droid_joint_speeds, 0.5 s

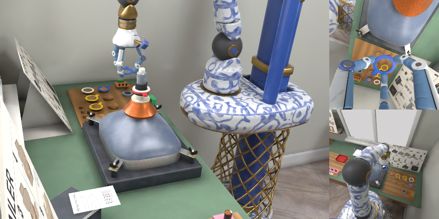R joints 1 10 -1 113 0 57 5, 444 -17 226, 0 0 -100, 99 -14 0, 48, tips 0 -32 146, 28 16 147, -27 16 146. Torso joints 495. Base. Camera 819 1152 711, -37 -81 -46, -92 38 8

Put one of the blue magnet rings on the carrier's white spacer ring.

[-0.23, -0.09, 0.21, -0.40, -0.01, 0.50, 0.05, 0.77, 0.000, 0.000, 0.000, 0.000, 0.000, 0.000, 0.000, 0.000, 0.000, 0.000, 0.000, 0.000, 0.000]
